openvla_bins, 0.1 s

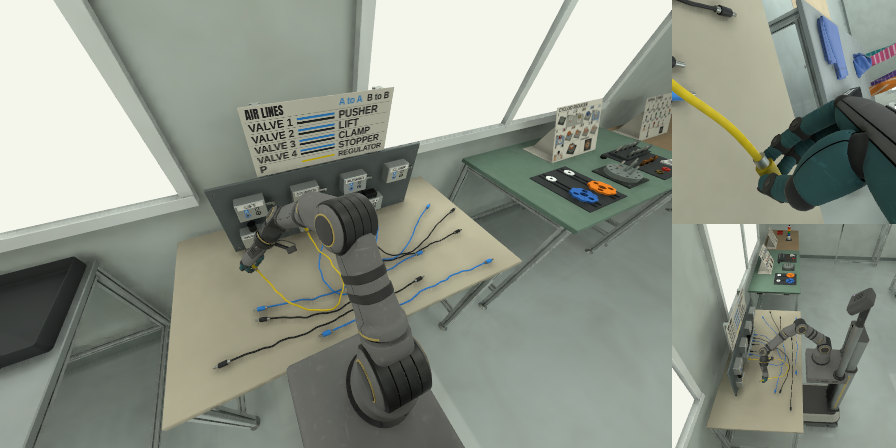R -271 140 737, -24 50 83, -72 49 -50, 8, tips 12 28 104, 20 49 106, 5 48 105. Base. Camera 759, 0 -69 -72

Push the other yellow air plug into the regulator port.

127 120 138 128 138 137 0 128 128 128 128 128 128 128 128 128 128 128 128
